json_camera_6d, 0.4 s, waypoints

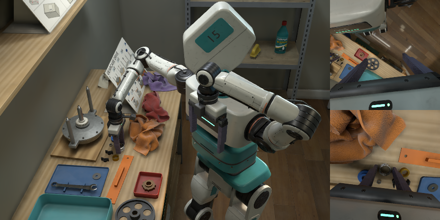R -226 187 1941, 4 80 60, -21 60 -77, 56. L 143 97 1319, 4 79 61, 60 47 -65, 128. Base. Camera 1330, -4 -79 -61
{"right": {"position": [-0.226, 0.187, 1.941], "rotation": [0.977, 0.091, -0.191, -0.207, 0.599, -0.774], "gripper": 0.056}, "left": {"position": [0.143, 0.097, 1.319], "rotation": [0.799, -0.391, 0.458, 0.600, 0.466, -0.650], "gripper": 0.128}, "base": [0.000, 0.000, 0.000]}

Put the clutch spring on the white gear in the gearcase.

{"right": {"position": [-0.226, 0.186, 1.941], "rotation": [0.977, 0.092, -0.191, -0.208, 0.598, -0.774], "gripper": 0.037}, "left": {"position": [0.143, 0.097, 1.319], "rotation": [0.799, -0.391, 0.458, 0.600, 0.466, -0.650], "gripper": 0.128}, "base": [0.000, 0.000, 0.000]}
